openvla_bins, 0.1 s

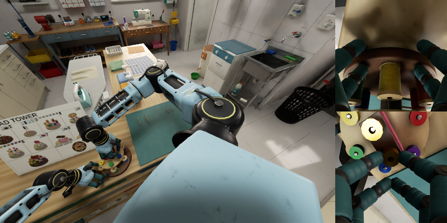R -264 196 553, 1 63 77, 10 -77 63, 14, tips 19 -15 130, 19 15 130, -19 5 128, -19 -6 128. L -353 322 585, 21 37 90, -81 -46 38, 60, tips 19 38 131, 19 -38 131, -19 -39 131, -19 39 131. Base. Head -60 50. Camera 684, 0 -64 -77

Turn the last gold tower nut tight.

128 128 128 128 135 136 0 128 127 129 128 129 128 128 129 128 128 128 128 128 128 128 128 128 128 137 128 128 128 128 128 128 128 128 128 128 128 128 128 128 128 128 128
